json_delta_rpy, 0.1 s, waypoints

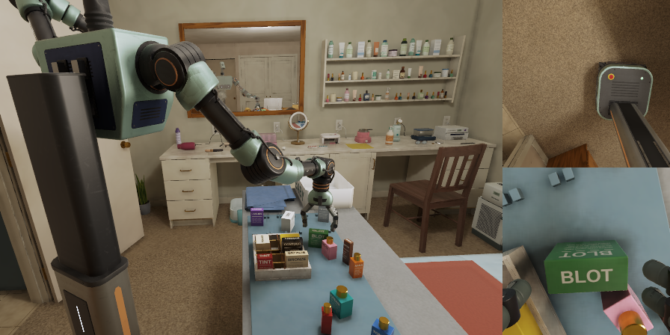R 465 -501 102, 0 0 -100, 21 -98 0, 85, tips 0 -52 146, 12 51 147, -12 51 147. L 374 322 542, 0 0 -100, 0 -100 0, 126, tips 0 75 145, 12 -74 147, -12 -74 147. Base. Camera -466 -708 633, 84 45 -30, 46 -89 -3

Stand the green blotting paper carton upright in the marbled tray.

{"right": {"position": {"x": -1.3, "y": -2.6, "z": -14.3}, "rotation": {"roll": -0.4, "pitch": 0.3, "yaw": 1.0}, "grip": 0.66, "thumb": {"thumb_x": 0.0, "thumb_y": 2.4, "thumb_z": 0.0}, "index": {"index_x": 0.0, "index_y": -2.0, "index_z": 0.0}, "middle": {"middle_x": 0.0, "middle_y": -1.8, "middle_z": 0.0}}, "left": {"position": {"x": 0.6, "y": 0.7, "z": 0.4}}, "base": {"forward": -0.1, "left": -0.1, "turn_left": 0.0}}
